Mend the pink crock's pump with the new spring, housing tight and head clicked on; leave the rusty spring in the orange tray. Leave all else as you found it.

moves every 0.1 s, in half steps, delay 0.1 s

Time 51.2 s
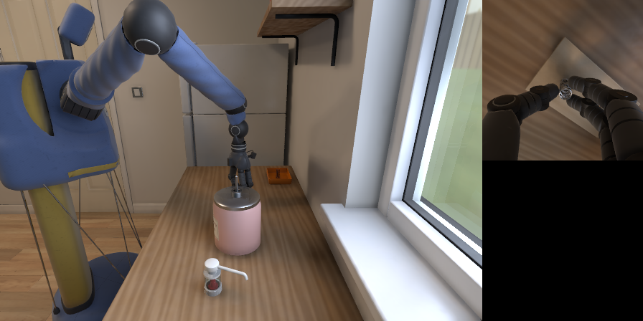C521 R498626496500600500556500417013t500482676i515518678m485518678e448481420

Rt500505499i500496499m500496499
Rt500507497i500494498m500494498
Rt500510496i500492497m500492497
hold
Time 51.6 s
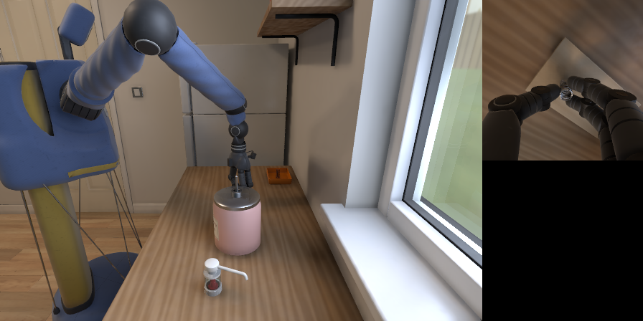C521 R498626496500600500556500417006t500486675i515514677m485515677e448481420

R496496502
hold
hold
hold
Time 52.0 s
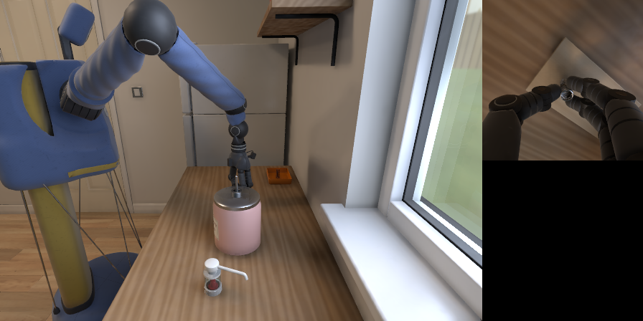C521 R498626497500600500556500417005t500487675i515514677m485515677e448481420

R498480501
R497462499500502500500
R496444488500508500500
R497434475500514500500e464498464
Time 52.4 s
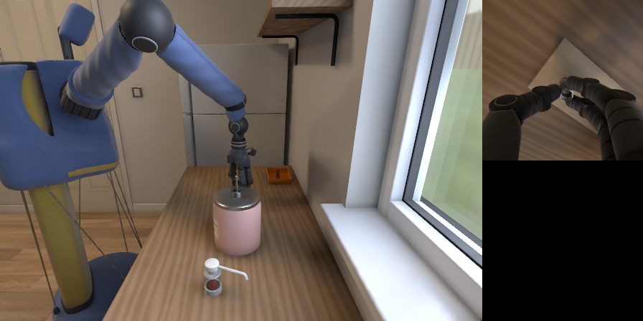C521 R498620496500600500554500416005t500487675i515514677m485515677e445479417

R498432459500516500500e456516446
R498436450500516500500e456522446
R498440445498514501500e456502459
R498442445498514501500e454460485
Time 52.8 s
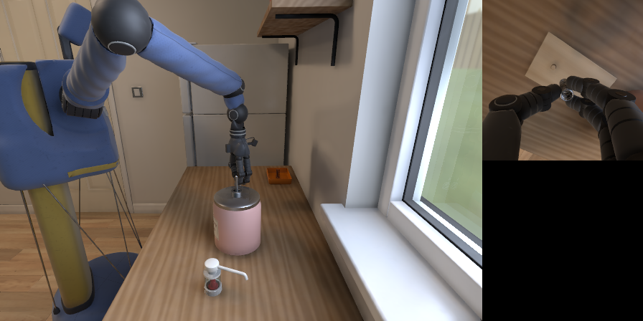C521 R498607486501600501545501410005t500487675i515514677m485515677e434481406

R499442443498514501500e451424504
R497436435498514501500e444404514
R496430424498516501500e437418504
R497424417498518501500
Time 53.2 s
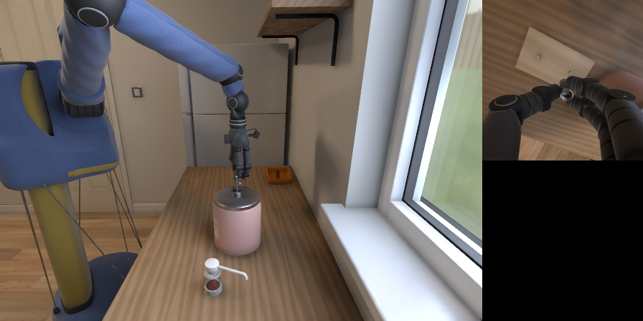C521 R498594472500600500535500406005t500487675i515514677m485515677e421463407

R498424414498518501500
R498424414498518501500
R499422416498520501500
R498422419498520501500
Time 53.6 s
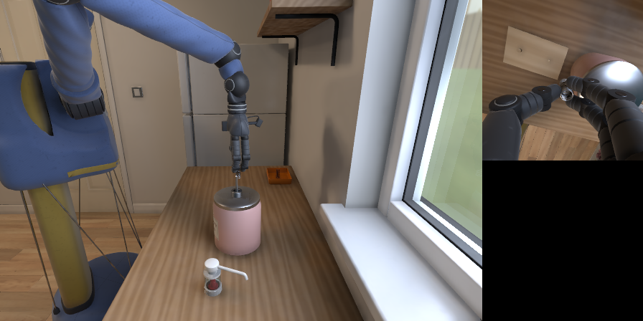C521 R498578453500600501521501402005t500487675i515514677m485515677e407455403

R497424417497518499500
R496434419497518499500
R496452428498518501500
R496476446498518501500
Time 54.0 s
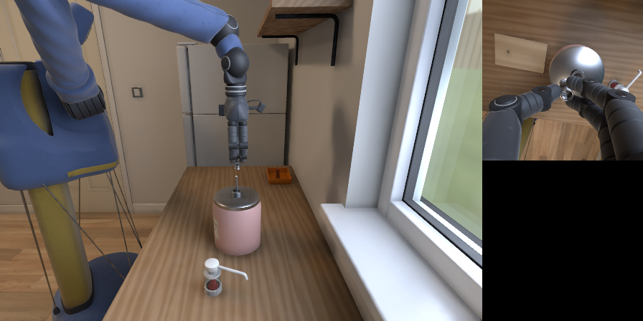C521 R498565436500600500508500400005t500487675i515514677m485515677e396449402

R498504470498514501500
R498514487498510501500
R496510497
R496500502499502498500
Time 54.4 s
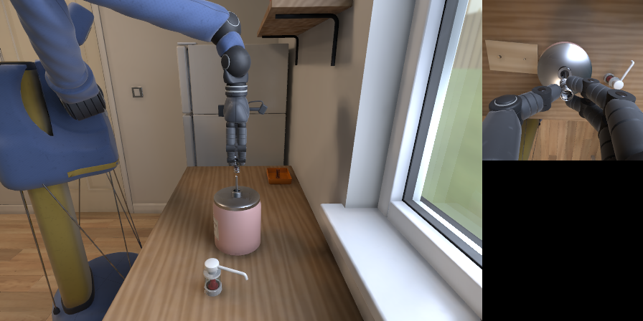C521 R498567432499600500500500400005t500487675i515514677m485515677e396450401

hold
hold
hold
R496514500497500499500m500492497
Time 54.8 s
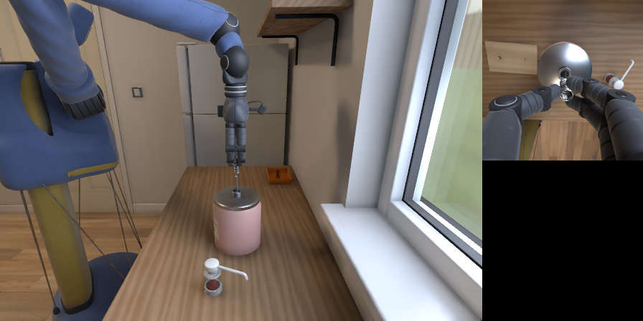C521 R498567432500600500500500400005t500487675i515514677m485515677e396450401

R496532500495500498500
R494546501494500496500
R495550503494500496500t500505498i500496499m500493498
R495544503t500504499i500497499m500495498
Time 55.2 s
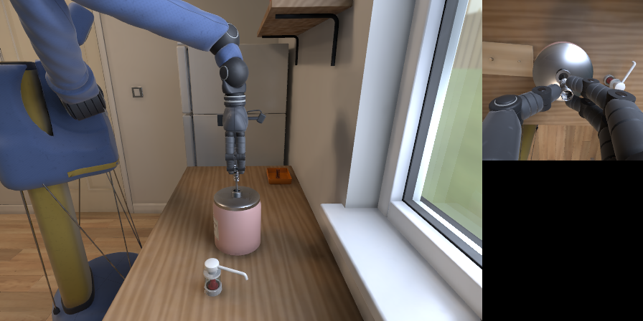C521 R497576432502600496499496400005t500487675i515514677m485515677e398454400

R496532502
R496514502499500498500i500497499
R496502502
hold
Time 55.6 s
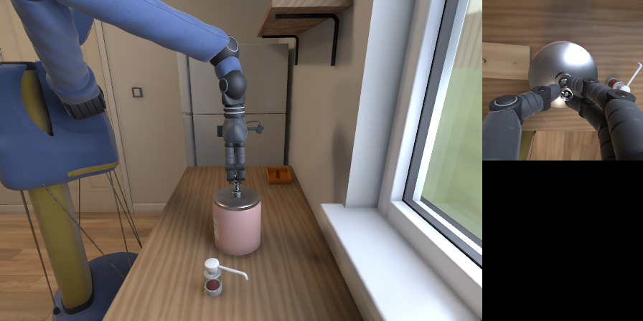C521 R497581432502600495499495400006t500486675i515514677m485515677e399456399

hold
R498498501
R499500503
hold
R497500504
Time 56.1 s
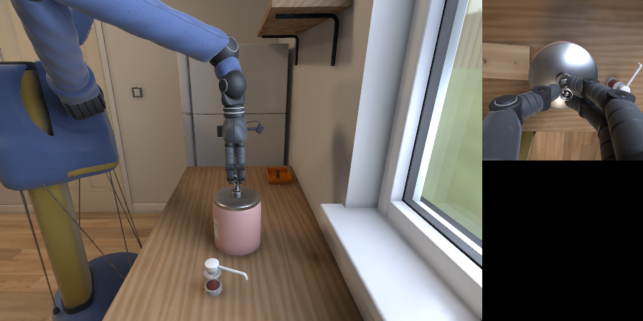C521 R498581432502600495499495400006t500486675i515514677m485515677e400456399

hold
R496498500
R496498500
hold
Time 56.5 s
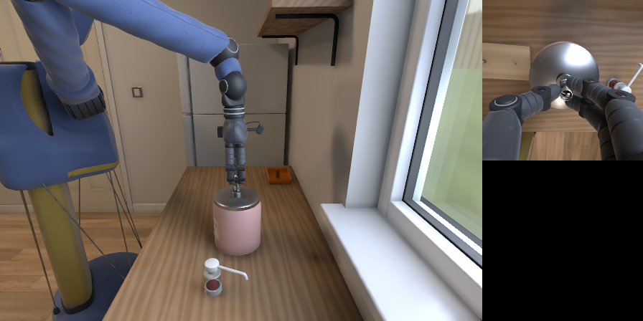C521 R497582432502600495499495400006t500486675i515514677m485515677e400456399

R496500502
hold
R497500499
R497500499
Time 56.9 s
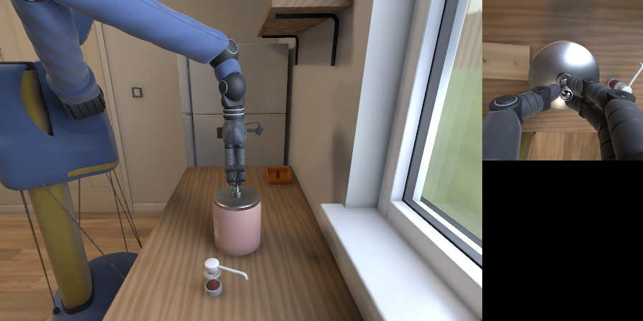C521 R497582432502600495499495400006t500486675i515514677m485515677e400457398

R496500502
hold
hold
R498496501
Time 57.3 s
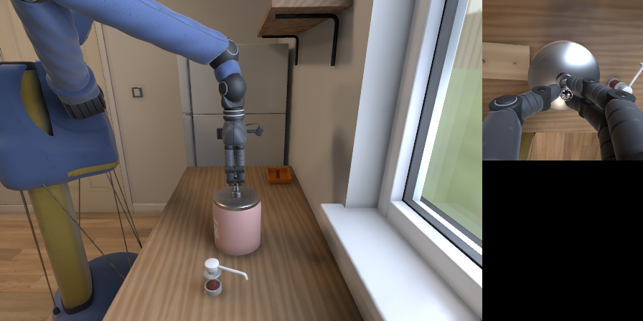C521 R497583432502600495499495400006t500486675i515514677m485515677e400457398

R498498501
R498502501
R498508501
R498510501
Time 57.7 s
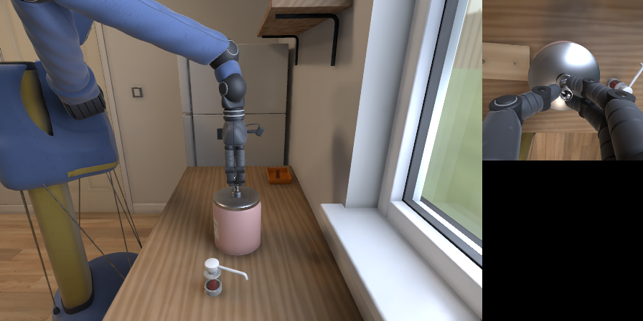C521 R497584432502600495499495400006t500486675i515514677m485515677e400457398

R496508502
hold
Rt500507497i500496499m500494498
Rt500508497i500495499
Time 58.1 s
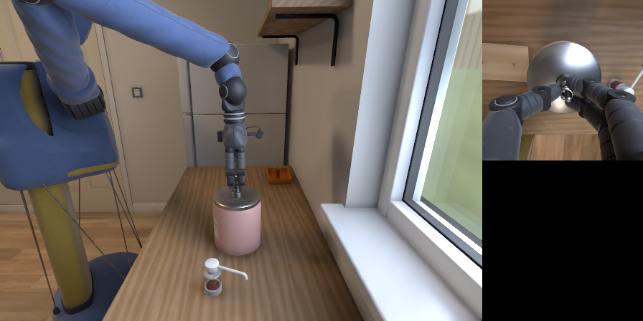C521 R497585432503600495499495400005t500486675i515514677m485515677e401458398

Rt500509496i500494498m500493498
Rt500506498i500496499m500494499
R496498500t500502499i500499499m500498499
Rt500499500i500501500m500501500
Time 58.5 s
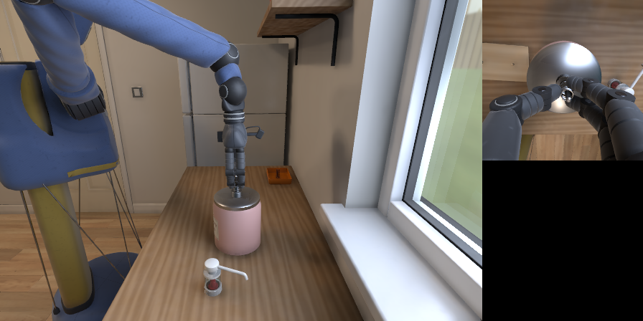C521 R498585432503600495499495400005t500487675i515514677m485515677e401458398

R496498502t500498500i500502500m500502500
Rt500497500i500504500m500503500
Rt500496500i500505500m500504500
R498494501t500486501i500514501m500514501
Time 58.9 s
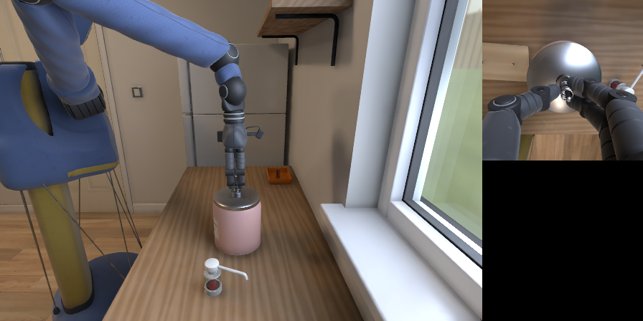C521 R497585432503600495499495400011t500484675i515517677m485517677e401458398

R496476502t500478501i500521501m500522501
R496454502t500473501i500526501m500527501
R495432498t500480500i500519500m500519500
R492424488t500488500
